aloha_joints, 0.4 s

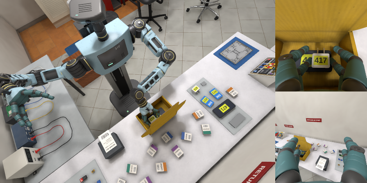R joints 109 125 -54 117 -45 66 -105, 317 -435 482, 91 37 -19, 37 -93 -5, 112, tips 19 -66 131, 19 66 131, -19 66 131, -19 -66 131. L joints 71 10 -87 92 -148 85 -6, 542 -44 50, 64 0 -77, 0 -100 0, 59, tips 19 38 131, 19 -38 131, -19 -29 133, -19 28 133. Torso joints 676. Base. Camera 741 -168 962, -42 17 -89, 59 79 -13
[1.239, 0.172, -1.518, 1.614, -2.591, 1.486, -0.108, 0.53, 0.019, 0.038, 0.131, 0.019, -0.038, 0.131, -0.019, -0.029, 0.133, -0.019, 0.028, 0.133, 1.911, 2.187, -0.937, 2.039, -0.786, 1.157, -1.831, 1.00, 0.019, -0.066, 0.131, 0.019, 0.066, 0.131, -0.019, 0.066, 0.131, -0.019, -0.066, 0.131, 0.676, 0.000, 0.000, 0.000]

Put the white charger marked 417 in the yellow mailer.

[1.226, 0.172, -1.531, 1.604, -2.606, 1.468, -0.101, 0.54, 0.019, 0.038, 0.131, 0.019, -0.039, 0.131, -0.019, -0.018, 0.131, -0.019, 0.016, 0.131, 1.911, 2.187, -0.938, 2.039, -0.786, 1.157, -1.831, 1.00, 0.019, -0.066, 0.131, 0.019, 0.066, 0.131, -0.019, 0.066, 0.131, -0.019, -0.066, 0.131, 0.676, 0.000, 0.000, 0.000]
